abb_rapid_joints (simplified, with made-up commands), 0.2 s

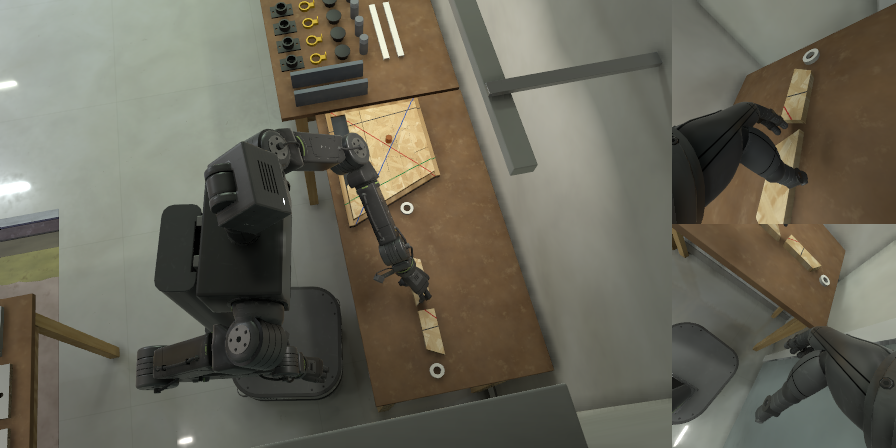R joints -60 4 -2 136 -2 -58 5, 130 -197 92, -32 0 -95, 95 0 -32, 81, tips 13 -10 103, 18 89 104, 3 90 105, -11 90 102, -24 88 86. L joints 41 28 -88 88 22 -41 44, 444 25 53, -4 2 -100, -79 61 5, 63, tips 13 -2 105, 20 -78 106, 5 -77 106, -8 -34 55, -18 -33 50. Torso joints 927. Base. Camera 254 -398 1645, -2 38 -93, 100 -1 -3
T_ROB_R: MoveAbsJ [-60.0,4.0,-2.0,136.2,-1.5,-58.0,5.2], v10, fine, tool0;
T_ROB_R: g_MoveTo 80.6;
T_ROB_R: Set_thumb [12.6,-10.4,103.3];
T_ROB_R: Set_index [17.7,89.0,104.3];
T_ROB_R: Set_middle [3.3,89.7,105.3];
T_ROB_R: Set_ring [-10.5,90.0,102.2];
T_ROB_R: Set_little [-23.7,87.9,85.7];
T_ROB_L: MoveAbsJ [41.5,27.7,-87.6,87.6,21.7,-41.4,43.9], v10, fine, tool0;
T_ROB_L: g_MoveTo 63.1;
T_ROB_L: Set_thumb [12.6,-1.8,104.7];
T_ROB_L: Set_index [20.3,-77.8,105.6];
T_ROB_L: Set_middle [4.9,-77.4,105.7];
T_ROB_L: Set_ring [-8.4,-33.9,55.5];
T_ROB_L: Set_little [-17.6,-32.8,50.1];
Set_torso [927.3];
Set_base [0.0,0.0,0.0];

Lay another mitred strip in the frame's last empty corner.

T_ROB_R: MoveAbsJ [-60.0,4.0,-2.0,136.1,-1.4,-57.9,5.2], v10, fine, tool0;
T_ROB_R: Set_index [17.8,89.0,104.3];
T_ROB_R: Set_middle [3.3,89.6,105.3];
T_ROB_R: Set_ring [-10.6,89.9,102.2];
T_ROB_L: MoveAbsJ [34.6,11.4,-77.3,76.3,3.5,-57.7,65.5], v400, fine, tool0;
T_ROB_L: g_MoveTo 63.3;
T_ROB_L: Set_index [20.2,-78.3,105.6];
T_ROB_L: Set_middle [5.6,-77.9,105.8];
T_ROB_L: Set_ring [-8.5,-34.1,55.5];
T_ROB_L: Set_little [-18.1,-32.9,49.4];
Set_base [0.1,0.1,0.0];
